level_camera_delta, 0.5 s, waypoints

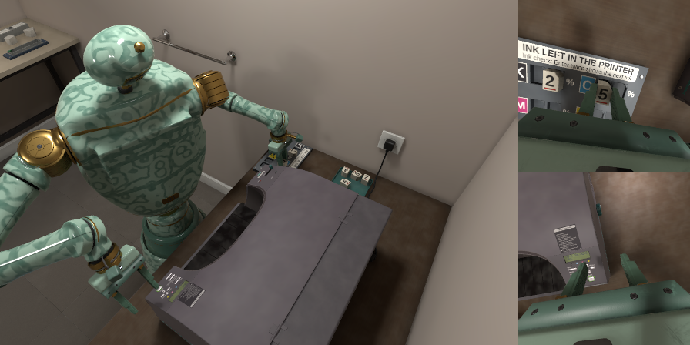R -292 772 305, 44 85 -29, -55 0 -83, 60. L 85 994 967, 14 98 -10, -56 -1 -83, 25. Base. Camera 1041, -1 74 67, 100 2 0

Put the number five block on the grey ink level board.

R500500500 L502513499500500500475 B500500500
